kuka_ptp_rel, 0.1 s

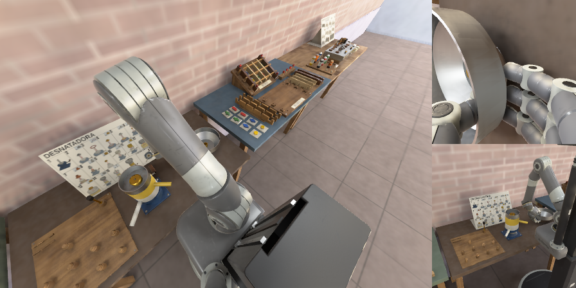R joints -18 32 -11 133 -78 43 -37, 460 -124 44, 8 -63 -77, -10 77 -63, 0, tips 0 -10 174, 30 7 177, 0 10 178, -30 6 176. Torso joints 701. Base. Camera -4 108 793, 45 -39 -80, -65 -76 0

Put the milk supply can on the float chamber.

PTP_REL {A1 0.06, A2 -1.34, A3 0.17, A4 0.24, A5 0.76, A6 0.81, A7 -1.64}
